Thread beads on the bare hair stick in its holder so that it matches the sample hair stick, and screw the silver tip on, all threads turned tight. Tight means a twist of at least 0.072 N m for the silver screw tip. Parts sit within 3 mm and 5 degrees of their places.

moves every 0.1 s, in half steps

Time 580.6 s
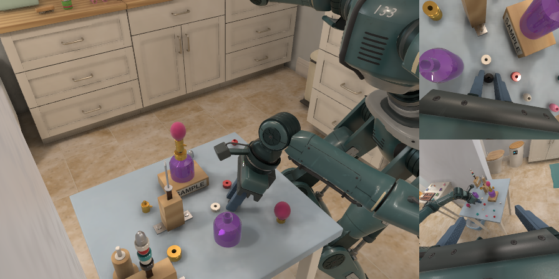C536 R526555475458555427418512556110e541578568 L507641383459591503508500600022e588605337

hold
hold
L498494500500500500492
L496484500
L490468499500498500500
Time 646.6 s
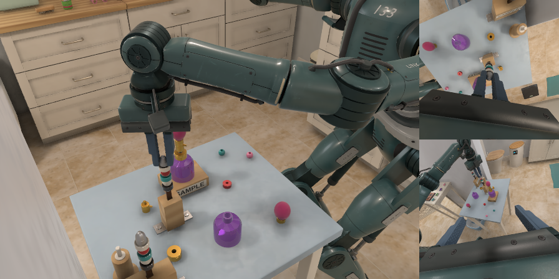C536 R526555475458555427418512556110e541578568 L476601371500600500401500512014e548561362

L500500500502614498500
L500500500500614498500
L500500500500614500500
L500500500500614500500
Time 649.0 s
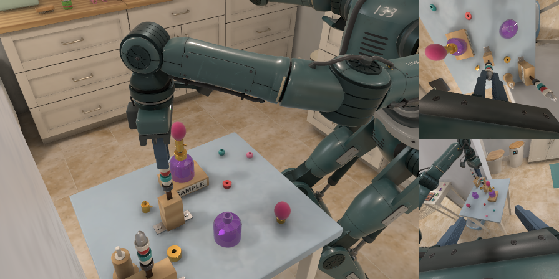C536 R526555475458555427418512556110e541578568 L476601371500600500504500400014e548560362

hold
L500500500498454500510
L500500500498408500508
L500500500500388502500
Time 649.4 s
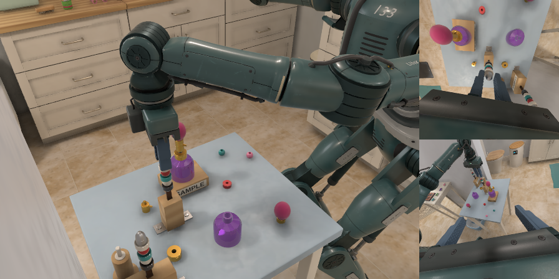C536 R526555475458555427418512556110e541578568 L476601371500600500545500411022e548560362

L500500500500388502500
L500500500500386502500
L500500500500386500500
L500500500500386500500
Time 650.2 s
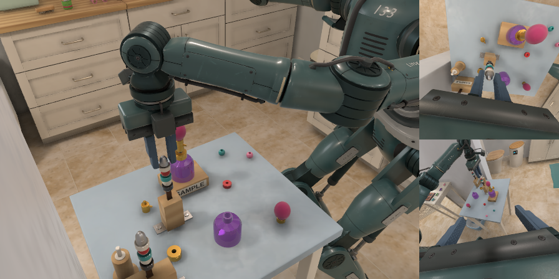C536 R526555475458555427418512556110e541578568 L476601371500600500585500552022e548560362

L500500500500386500500
L500500500500386500500
L500500500498386502500
L500500500498386502500
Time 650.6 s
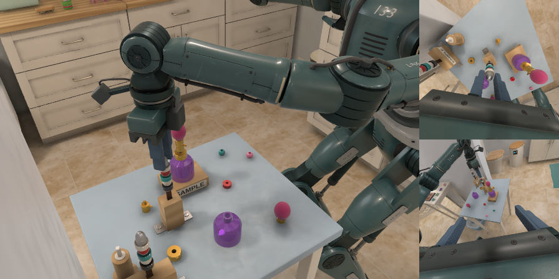C536 R526555475458555427418512556110e541578568 L476601371500600500519500598022e548561362

L500500500500386500500
L500500500500386500500
L500500500500386502500
L500500500498386502500
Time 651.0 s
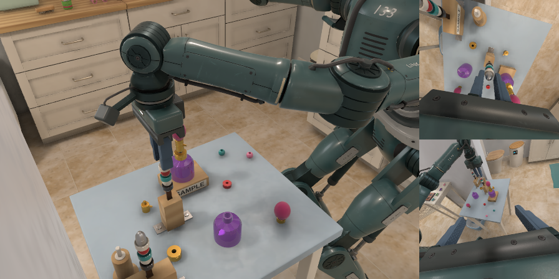C536 R526555475458555427418512556110e541578568 L476600371500600500440500580022e548561362

L500500500498386500500
L500502500500388500500
L500500500500388502500
L502500500500386502500
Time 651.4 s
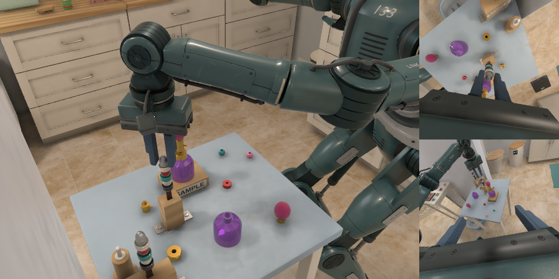C536 R526555475458555427418512556110e541578568 L476601371500600500401500510022e548561362

L500500500500386500500
L500502500500386500500
L500500500500386500500
L500500500500386500500
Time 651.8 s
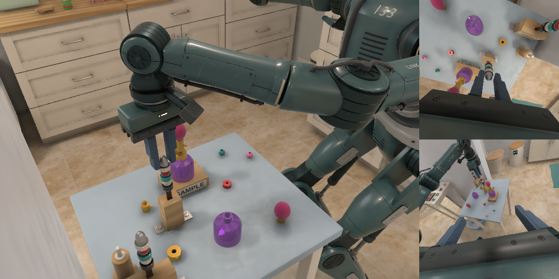C536 R526555475458555427418512556110e541578568 L476601371500600500425500433022e548561362

L500500500500394500500
L500500502498432500500
hold
L500500500
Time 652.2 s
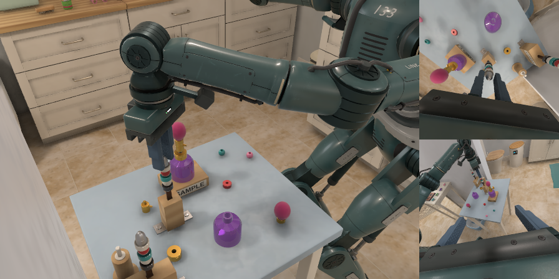C536 R526555475458555427418512556110e541578568 L476601371500600500458500409022e548561362

hold
L500500500500508500488
L500500500502544500500
L500500500502586500500
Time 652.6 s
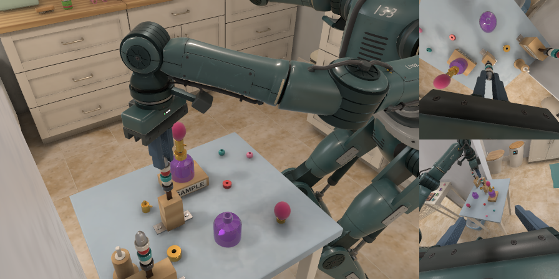C536 R526555475458555427418512556110e541578568 L476601371500600500439500421015e548561362

L500500500500608500500
L500500500500612500500
L500500500500610498495
L500500498500610498500
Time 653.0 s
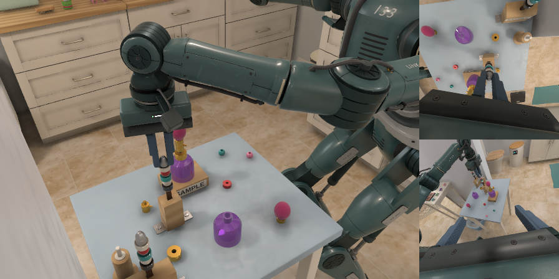C536 R526555475458555427418512556110e541578568 L476601371500600500401500489014e548561362

L500500500500612498500
L500500500500612500500
L500500500500612500500
L500500498500612498500
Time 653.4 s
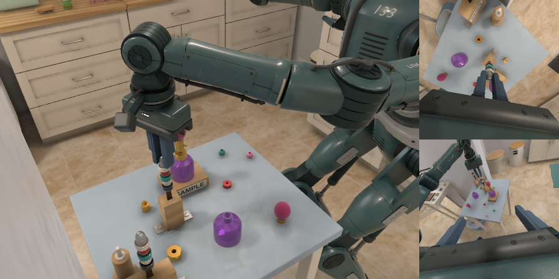C536 R526555475458555427418512556110e541578568 L476601371499600500424500565014e549561362

L500500498500612498500
L500500500500610498500
L500500500500610498500
L500500500500612498500
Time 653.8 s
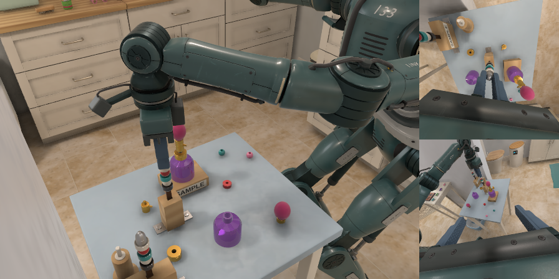C536 R526555475458555427418512556110e541578568 L476601371500600500494500600014e548561362

L500500500500612500500
L500500500502612500500
L500500500500612498500
L500500500500612498500
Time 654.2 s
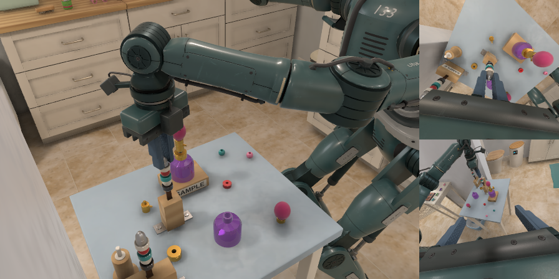C536 R526555475458555427418512556110e541578568 L476601371500600500569500572014e549561362

L500500500500610498500
L500500500502610500500
L500500500502612500500
L500500500500612498500
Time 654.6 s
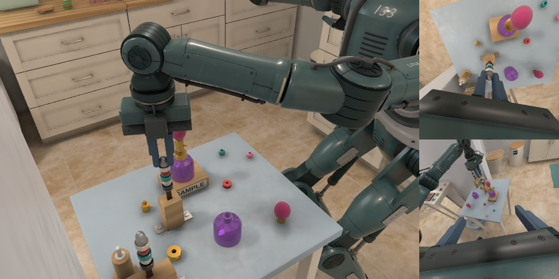C536 R526555475458555427418512556110e541578568 L476601371500600500600500500014e549560362

L500500500500612498500
L500500500500612498500
L500500500500612498500
L500500500500604498500
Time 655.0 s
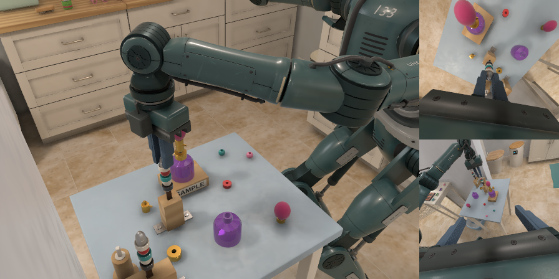C536 R526555475458555427418512556110e541578568 L476601371500600500569500428014e549560362

L500500500500566498500
hold
L500500500500504500500
hold
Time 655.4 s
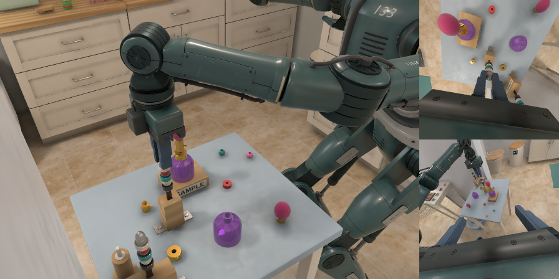C536 R526555475458555427418512556110e541578568 L476601371500600500553500415014e548560362

L500500500500492500510
L500500500500454500507
L500500500500414500500
L500500500500394502500
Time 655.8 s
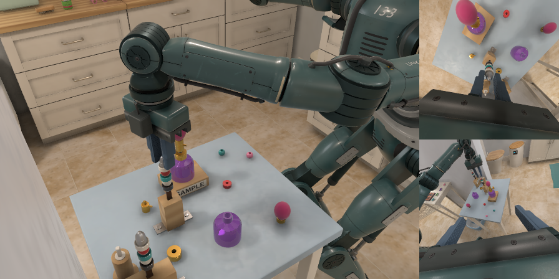C536 R526555475458555427418512556110e541578568 L476601371500600500583500444021e548560362

L500500500498390502500
L500500498498388500500
L500500500500388500500
L500500500500388502500
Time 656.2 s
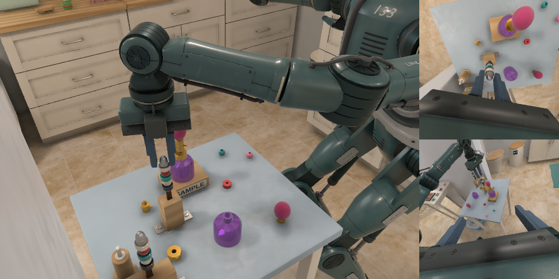C536 R526555475458555427418512556110e541578568 L476601371500600500598500522021e548560362

L502500500500388502500
L500500500500388502500
L500500500500390500500
L500500500498390500500
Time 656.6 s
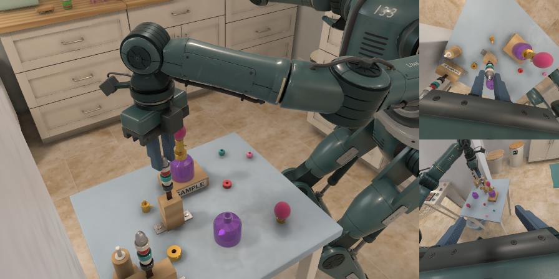C536 R526555475458555427418512556110e541578568 L476601371500600500551500586021e548561362

L500500500498388500500
L500500500500388502500
L500500500500388502500
L500500500500390500500
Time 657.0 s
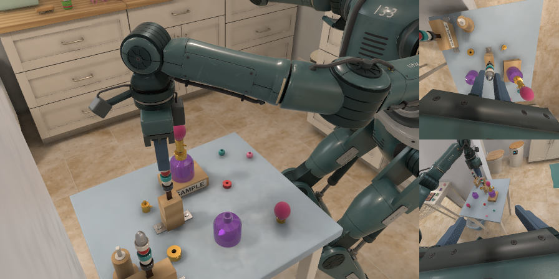C536 R526555475458555427418512556110e541578568 L476601371500600500473500596021e549561362

L500500502500390500500
L500500500498388500500
L500500500498388500500
L500500500498388502500
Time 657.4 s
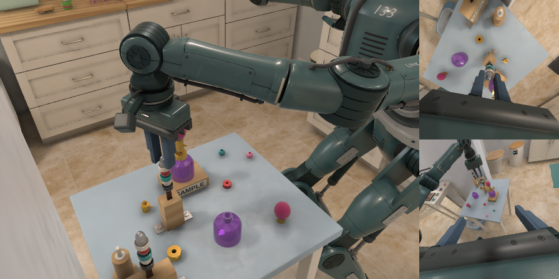C536 R526555475458555427418512556110e541578568 L476601371500600500411500546021e548561362

L500500500500390502500
L500502500500390502500
L500502500500388500500
L500500500500388500500
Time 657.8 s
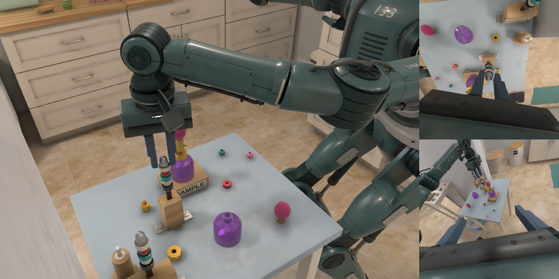C536 R526555475458555427418512556110e541578568 L476601371500600500405500468021e548561362

L500500500500388500500
L500500500500388500500
L500500500500396500500
L500500500498434500500
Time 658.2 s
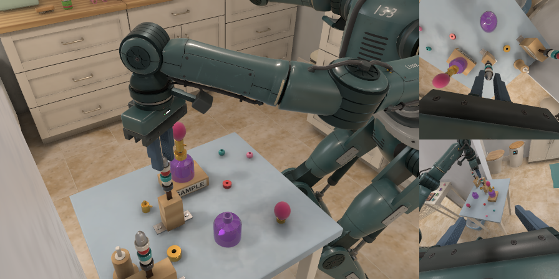C536 R526555475458555427418512556110e541578568 L476601371500600500454500411021e548561362

hold
L500500500500496500500
hold
hold
